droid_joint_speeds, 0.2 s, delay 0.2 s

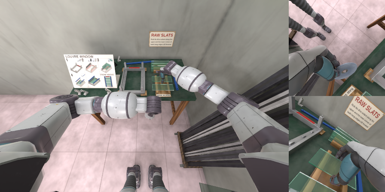R joints 61 33 -64 77 32 -57 47, 828 -175 36, 0 0 -100, 100 1 0, 69, tips 21 12 153, 33 102 155, 9 102 154. L joints 61 27 -89 122 35 -90 -105, 479 -58 78, 78 -25 -58, 55 -18 82, 0, tips 22 -48 152, 33 -67 154, 9 -67 154. Torso joints 555. Base. Head 0 54. Camera 119 0 725, 58 0 -81, 0 -100 0

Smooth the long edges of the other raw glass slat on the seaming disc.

[-0.16, 0.29, -0.05, 0.62, -0.13, -0.19, 0.32, 0.54, 0.000, 0.000, 0.000, 0.000, 0.000, 0.000, 0.000, 0.000, 0.000, 0.00, 0.00, 0.00, -0.01, 0.00, 0.00, 0.00, 1.00, 0.000, 0.000, 0.000, 0.000, 0.000, 0.000, 0.000, 0.000, 0.000, 0.000, 0.000, 0.000, 0.00, 0.00, 0.00]
